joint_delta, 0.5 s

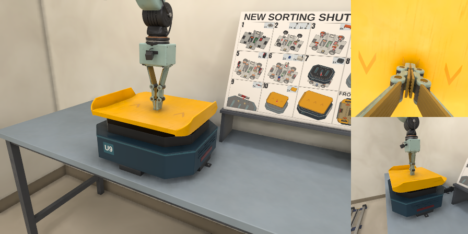R joints 0 43 94 0 44 0, 863 -3 216, 0 0 -100, 1 100 0, 0. Torso joints 167. Base. Camera 52 -495 510, 84 42 -34, 46 -89 3

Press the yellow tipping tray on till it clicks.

R580477472571561373530 B500500500
